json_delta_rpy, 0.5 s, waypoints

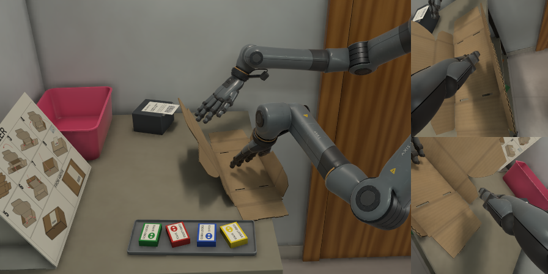R 681 -226 843, -3 -3 -100, 72 69 -4, 27, tips 58 103 74, 33 141 99, 6 153 102, -22 144 97. L 504 55 817, -20 18 -96, -71 64 27, 29, tips 58 -103 74, 34 -145 95, 6 -152 102, -22 -144 97. Base. Camera 315 1142 1577, 27 -82 -50, -95 -30 -3

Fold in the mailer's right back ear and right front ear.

{"right": {"position": {"x": 53.6, "y": 16.0, "z": -23.4}, "rotation": {"roll": 0.5, "pitch": -1.0, "yaw": 0.0}, "grip": 0.29, "thumb": {"thumb_x": -0.4, "thumb_y": 0.1, "thumb_z": 0.1}, "index": {"index_x": 0.1, "index_y": 2.0, "index_z": -3.2}, "middle": {"middle_x": 0.0, "middle_y": -0.5, "middle_z": 0.4}, "ring": {"ring_x": 0.1, "ring_y": 0.5, "ring_z": -0.8}}, "left": {"position": {"x": -11.5, "y": -6.4, "z": -38.8}, "rotation": {"roll": 0.2, "pitch": 0.1, "yaw": 3.5}, "thumb": {"thumb_x": 0.1, "thumb_y": 0.1, "thumb_z": 0.0}, "index": {"index_x": -0.4, "index_y": 0.2, "index_z": 0.0}, "middle": {"middle_x": 0.0, "middle_y": -0.4, "middle_z": -0.4}, "ring": {"ring_x": 0.3, "ring_y": -0.7, "ring_z": -0.3}}}
